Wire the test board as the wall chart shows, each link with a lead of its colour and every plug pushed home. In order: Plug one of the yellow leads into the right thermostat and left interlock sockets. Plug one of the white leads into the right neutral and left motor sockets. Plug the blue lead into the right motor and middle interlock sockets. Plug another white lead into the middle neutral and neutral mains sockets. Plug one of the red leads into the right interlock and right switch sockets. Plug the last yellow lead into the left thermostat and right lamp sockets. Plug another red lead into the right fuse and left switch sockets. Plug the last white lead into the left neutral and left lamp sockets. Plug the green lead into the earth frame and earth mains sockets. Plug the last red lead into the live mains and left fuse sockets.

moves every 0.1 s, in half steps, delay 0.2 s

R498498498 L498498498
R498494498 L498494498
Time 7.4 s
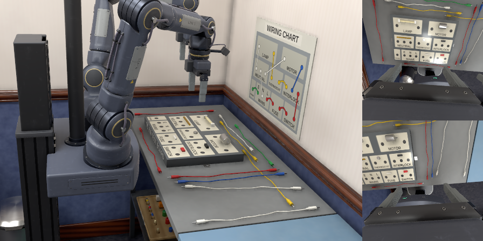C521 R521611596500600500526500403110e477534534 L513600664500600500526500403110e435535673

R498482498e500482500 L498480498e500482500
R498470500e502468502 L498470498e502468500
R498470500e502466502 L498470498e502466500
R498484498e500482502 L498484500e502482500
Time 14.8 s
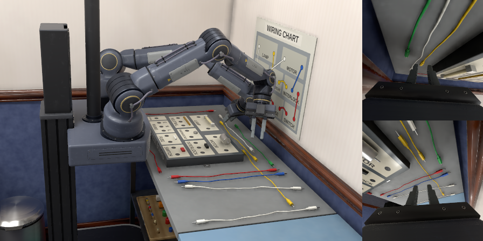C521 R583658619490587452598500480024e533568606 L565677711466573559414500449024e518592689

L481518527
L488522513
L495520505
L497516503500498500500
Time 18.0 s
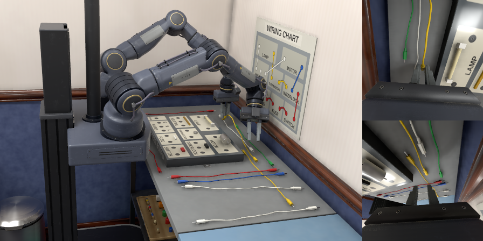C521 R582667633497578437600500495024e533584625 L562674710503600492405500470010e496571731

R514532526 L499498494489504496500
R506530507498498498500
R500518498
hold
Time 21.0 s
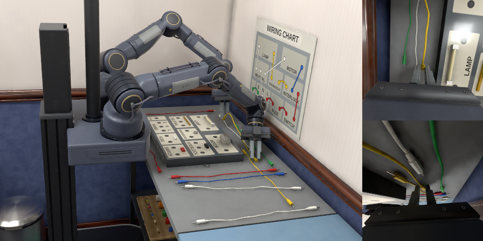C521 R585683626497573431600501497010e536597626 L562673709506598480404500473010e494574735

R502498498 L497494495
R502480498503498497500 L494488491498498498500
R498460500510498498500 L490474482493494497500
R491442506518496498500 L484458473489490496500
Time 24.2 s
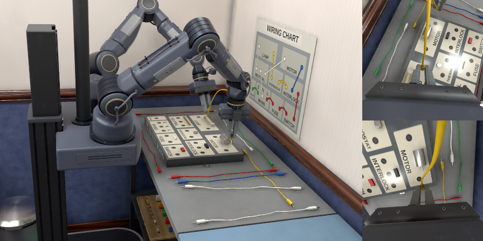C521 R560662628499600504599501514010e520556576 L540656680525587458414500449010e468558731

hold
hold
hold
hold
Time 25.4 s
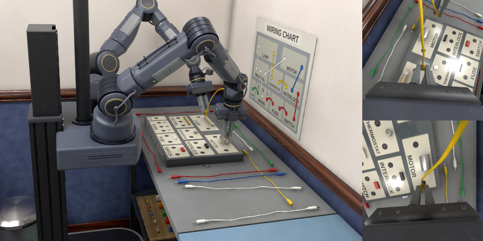C521 R554661630497598518599500516010e518556570 L536656675530584455417500445010e466557732

R449496521534494507500 L474506465490490492500
R448498524534494507500 L474506465488490492500
R448498524534494507500 L472506465488490492500
R446500524535494509500 L472508465490488490500
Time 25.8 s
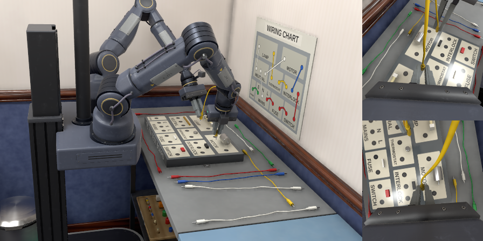C521 R543661636491590542598500521010e518559557 L531658668539578451422500438010e465557732

R447498522533496509500 L474508465490488490500
R447500522532496507500 L474508467490490492500
R455510518530496506500 L476518473492492493500
R464524514524496507500 L479528478492494493500
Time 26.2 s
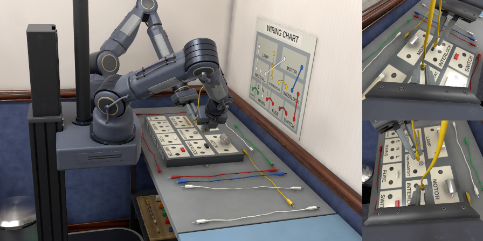C521 R532661641484576563597500524010e520569545 L525660660548571449427500432010e467558732

R479530509 L489534486495496495500
R492532502504498501500 L495534497
R498518500 L498518500
R498506498
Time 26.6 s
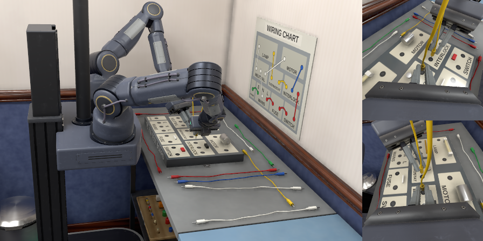C521 R527667643480568571596500526010e523582539 L523667657552568448429500429010e474566733

hold
hold
hold
hold
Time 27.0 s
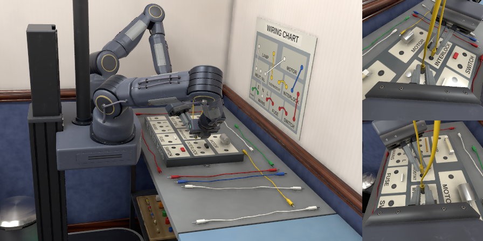C521 R527668643481568571596500526010e523583539 L523667657552568448429500429010e474566733

R500498502
hold
hold
hold
R496504501 L498506500
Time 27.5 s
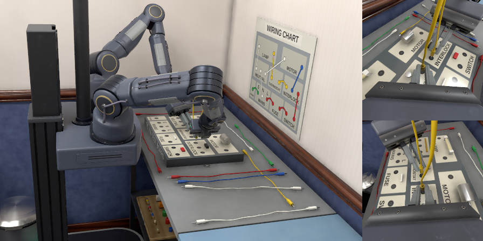C521 R527668643480568571596500526010e523583539 L523667658552568448429500429010e474566733

R496510499 L496510501502500500500
R496512499 L498510500
R498510498 L498510500
R498508500498500498500 L498510500
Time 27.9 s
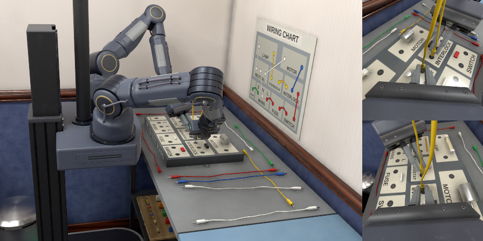C521 R527670643480568571596500527010e524584539 L523669658552568449429500429010e475567733

R498510500 L498508500
R498510500 L498506500
hold
R498504500500500500500
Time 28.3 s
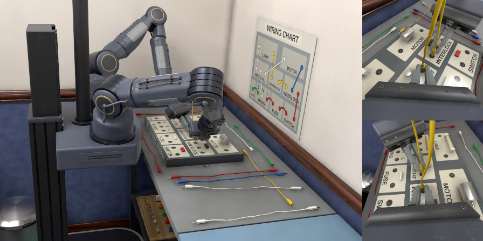C521 R527671643481568570596500526010e524584540 L523671658552568449429501429010e476569733

hold
hold
R496508501 L498508500
R496514501 L498516500
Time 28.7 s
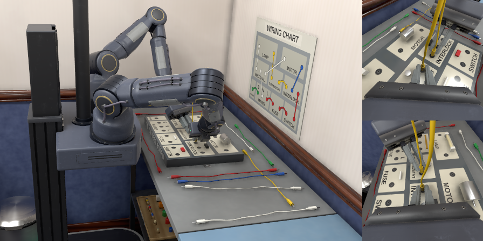C521 R527671643481568571596500526010e524585540 L523671658552568449429501429010e476569733

R496520501 L498522500
R497528503 L498526500
R497528503 L500526500
R498526502 L498526500
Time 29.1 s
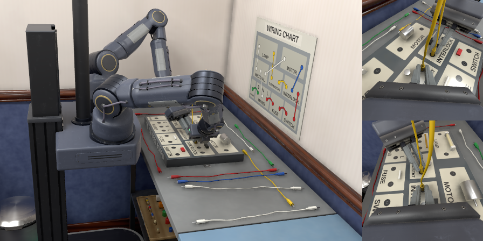C521 R527673643481567571597499526010e525587539 L523673658553567448429501429011e477573735

R498528502
L498526500
hold
hold
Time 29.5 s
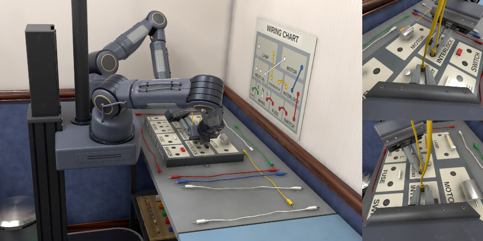C521 R527673643481566573596499526010e525589538 L523673658554566447429502429011e477574736

R498514500496500499500 L498512500503500503500
R498502500498502500510 L498502500502500502510
R498500500500500498508 L498500500502500500508
R498498500500500498500
hold
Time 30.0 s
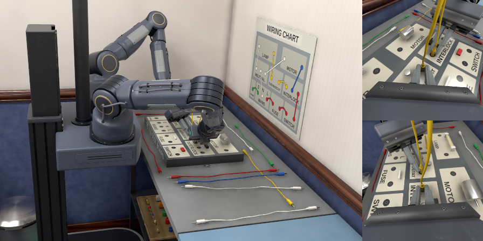C521 R527673643481566573597499526010e524590537 L523673658554565447429502429010e477574736

hold
hold
R497498497498500500506 L496496501
R501488485 L488486511
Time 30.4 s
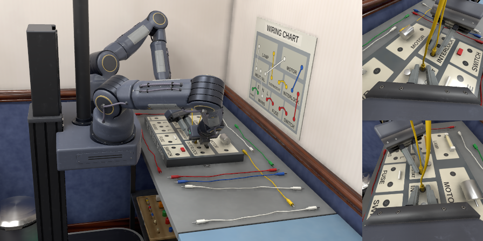C521 R527673643481566573597499526018e524589538 L523673658554566448430502429018e477574735

R506472470 L476472522
R510456453 L463456535
R514446442 L456448542500500502500
R524446443495498497500 L466448550506502507500
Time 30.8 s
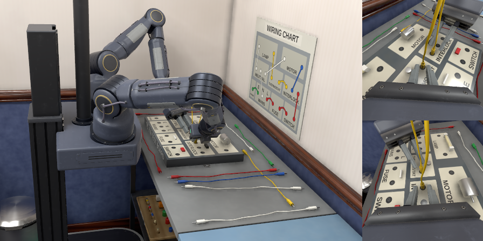C521 R528669638481566572597499526024e519584532 L519669661554566448429502429018e468568739

R532454452489496496500 L481456555513504513500
R533474474483496496500 L505478550518508518500
R538488494478496495500 L526492543523508522500
R536498506478496493500 L537502537526508523500
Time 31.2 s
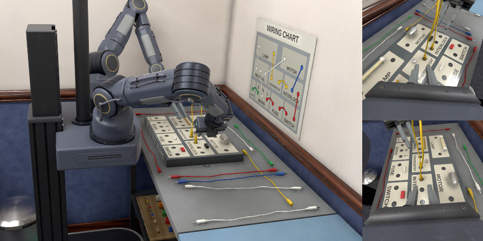C521 R534658627482571568596499527024e512574530 L513659672549573452428502431018e451556738

R534502507478496493500 L538504535526510525500
R533504509476496493500 L537504539528510523500
R535504511476494493500 L538506541528510523500
R535502511476494491500 L538506543527510521500
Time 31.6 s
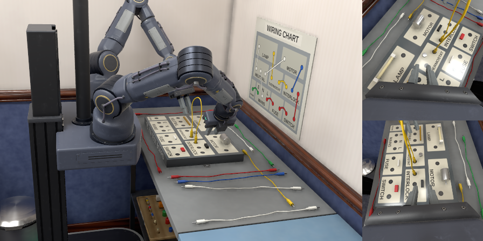C521 R542658628483582555595499531024e516567542 L522659680531588464423501437018e459550729

R535502509476496491500 L539506545529510520500
R533502509477496491500 L535504546529510520500
R533504509477494491500 L535502548529512518500
R533504511476496491500 L537502547529512518500
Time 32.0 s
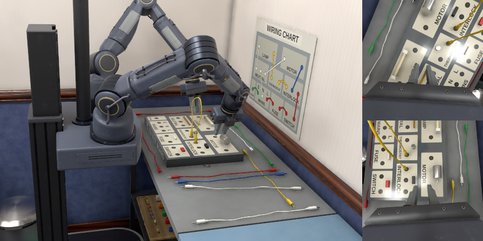C521 R550659630487591538594499534024e520564554 L530661690514597482418501443018e469551722

R533502511476496491500 L537502547529510518500
R535502511477494489500 L539500545531510518500
R533504509477494489500 L538498543532512515500
R533504509477496489500 L538498541532512515500
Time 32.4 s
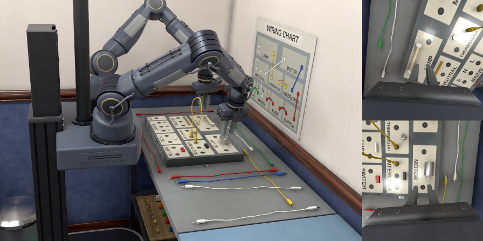C521 R558660632492597521592500538024e523563566 L539661701499600502413500450018e480556716

R531502510477496491500 L537500539530510516500
R531502510477496491500 L537502537532508514500
R531504512479496490500 L537502537532510514500
R531502510479496490500 L534506535534510513500
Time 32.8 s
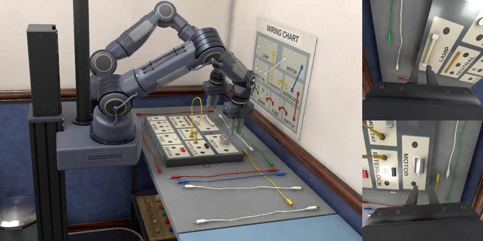C521 R565661635499600504591500542024e525564579 L548661710488596526409500458018e491563707

R529502510479496488500 L534510535534510513500
R528502508481494488500 L533514538533510511500
R528502508481494490500 L531518538533510511500
R530502508479496490500 L529524539533510511500
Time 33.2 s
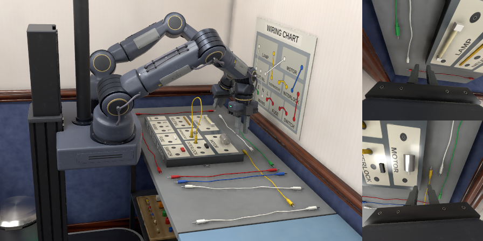C521 R572662637506599488589500545024e526567590 L556663718481585550406500465018e501574698

R532502507479496488500 L529528537533510511500
R534500507479496488500 L524530534528508508500
R532500505481496490500 L518532527524506505500
R523500503486496491500 L510530516515504503500
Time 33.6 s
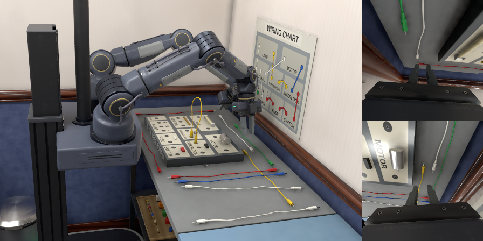C521 R580662638515595473588500548024e527572601 L563669726479568570404500471018e508589689

R513500501490498494500 L501526504
L498514500502502500500
hold
hold
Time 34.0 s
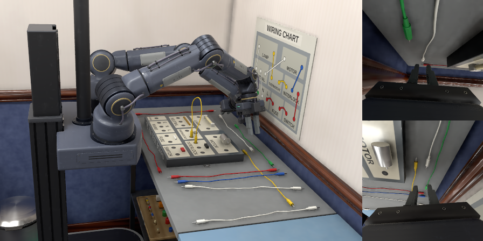C521 R585662639520591464587500550024e526575606 L565675729479561576404500474018e510597687

L492504518
L484510538
L482514547498500500500
L485514544
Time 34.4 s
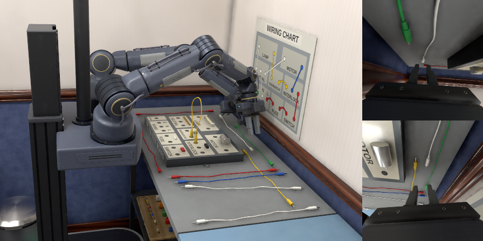C521 R585662639520591465587500550024e526575606 L564676732479561577403500474018e510597689

L490518529
L493522514
L497522505
L498514500
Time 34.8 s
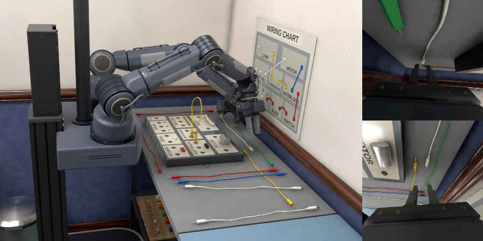C521 R584662639520591465587500550024e526575606 L562680740479562576403500474018e510599693

L498510498
L498506498
hold
hold
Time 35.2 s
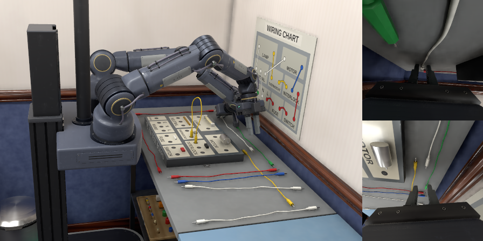C521 R584662639520591465587500550024e526575606 L562683740479561576403500474018e510601693

L498504498500502500482
hold
L496506499498500500500
hold
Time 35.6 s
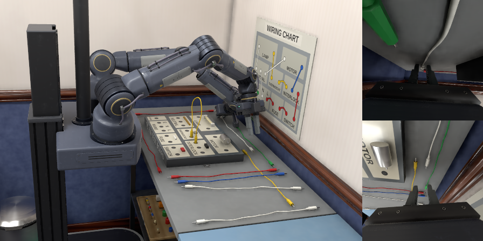C521 R584662639520591465587500550024e526575606 L562683740480561577403500475019e510601693

hold
hold
L496502501
R499502504 L496488499494500499500
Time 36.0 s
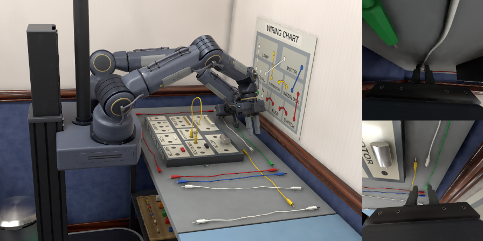C521 R584662639520591465587500550024e526575606 L562683740480561577403500474010e510601693

R500504510498500498500 L495474497489500496500
R499504515495500497500 L492468493482500494500
R499504515495500495500 L491474488474500493500
R499504515495500495500 L493482485467500491500
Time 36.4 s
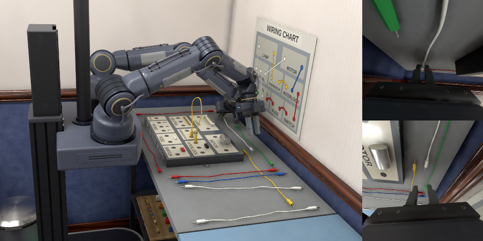C521 R585663641521591463587500550024e526577609 L561679740481567572403500475010e508593696

R499504515495500497500 L493486485463500492500
R499504515495500497500 L493486487463500490500
R499506515495500497500 L497488486463500490500
R499504513495500497500 L499490486463500490500
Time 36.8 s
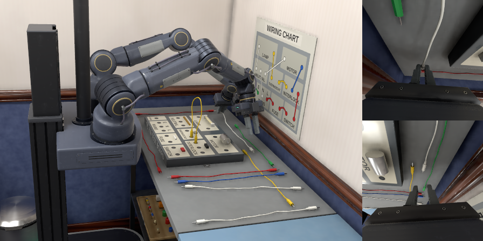C521 R585665645523588459587500550024e525580614 L560676737487585552403500475010e502582706

R497506513495500497500 L501492487463500492500
R497506515495500497500 L506492489463500492500
R498506517495498497500 L508494490463500490500
R500506516493498495500 L508494490463500490500e476518550
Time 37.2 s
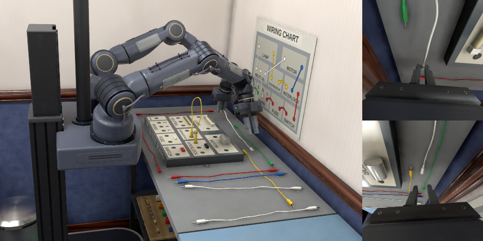C521 R585666648525586456587500550024e524583618 L561675734493596526403500475010e496579716

R500508518493500495500 L508494490465500489500e478524548
R499510523493500495500 L508494490465498489500
R495512526490500494500 L508494488463498490500
R481514527488500492500 L506494490470500492500
